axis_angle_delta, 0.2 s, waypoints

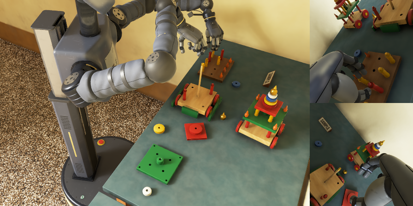R 437 61 340, 0 0 -100, 100 0 0, 48, tips 15 16 124, 23 78 125, 6 79 125, -10 40 66, -21 39 59. L 538 432 109, 6 -9 -99, -51 85 -11, 28, tips 15 -26 124, 24 -68 126, 7 -69 126, -10 -40 66, -22 -39 60. Base. Camera 447 -990 1101, -10 69 -71, 99 15 0

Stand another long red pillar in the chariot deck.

right position: 0.0 0.0 0.0; gripper: 4.8; thumb: 0.0 0.0 0.0; index: 0.0 0.0 0.0; middle: 0.0 -0.1 0.0; ring: 0.0 0.1 0.0; little: 0.1 0.0 0.0
left position: -0.1 0.0 -2.3; gripper: 1.9; thumb: 0.0 -0.5 0.0; index: 0.0 0.5 0.0; middle: 0.0 0.6 0.0; ring: 0.0 0.0 0.0; little: 0.0 0.0 0.0
base: 0.0 0.0 0.0
